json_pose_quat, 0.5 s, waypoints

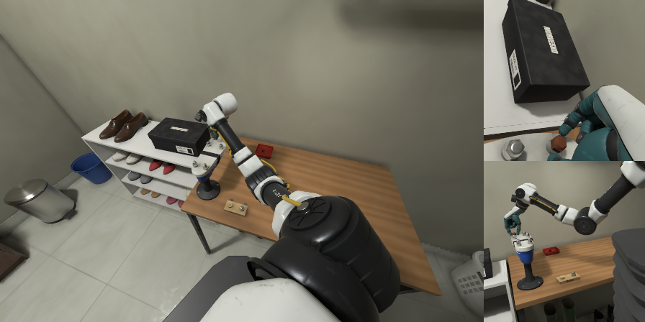R 581 -438 212, 0 1 -100, 98 -22 0, 13, tips 15 28 124, 15 67 125, 6 44 72, -10 41 65, -21 40 58. Base. Head -47 45. Camera 55 -65 687, 47 -51 -72, -73 -68 1
{"arm": {"position": [0.581, -0.438, 0.212], "rotation": [0.001, -0.780, -0.626, -0.003], "gripper": 0.013, "thumb": [0.015, 0.028, 0.124], "index": [0.015, 0.067, 0.125], "middle": [0.006, 0.044, 0.072], "ring": [-0.010, 0.041, 0.065], "little": [-0.021, 0.040, 0.058]}, "base": [0.000, 0.000, 0.000], "head": [-0.819, 0.787]}

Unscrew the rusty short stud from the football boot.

{"arm": {"position": [0.582, -0.437, 0.211], "rotation": [0.001, -0.984, -0.181, 0.000], "gripper": 0.007, "thumb": [0.015, 0.031, 0.124], "index": [0.015, 0.062, 0.125], "middle": [0.006, 0.044, 0.074], "ring": [-0.010, 0.040, 0.066], "little": [-0.021, 0.039, 0.060]}, "head": [-0.817, 0.787]}
